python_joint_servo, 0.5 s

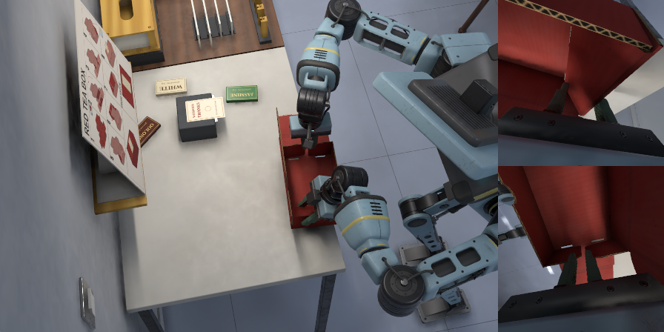R joints 132 43 -93 110 -83 90 -19, 489 -187 875, 0 0 -100, 100 -7 0, 17. L joints 124 20 -91 109 59 -83 89, 545 16 852, 51 -8 -86, 5 100 -7, 45. Torso joints 304. Base. Camera 766 784 2468, -5 -51 -86, -98 18 -5
right.servo_j([2.310, 0.754, -1.626, 1.919, -1.452, 1.578, -0.337])
right.gripper.move(0.017)
left.servo_j([2.160, 0.350, -1.595, 1.895, 1.036, -1.456, 1.550])
left.gripper.move(0.045)
torso.move(0.304)
base.move(0.000, 0.000, 0.000)

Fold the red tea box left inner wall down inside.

right.servo_j([2.290, 0.756, -1.640, 1.922, -1.469, 1.559, -0.340])
right.gripper.move(0.019)
left.servo_j([2.135, 0.336, -1.652, 1.878, 0.974, -1.469, 1.545])
left.gripper.move(0.025)
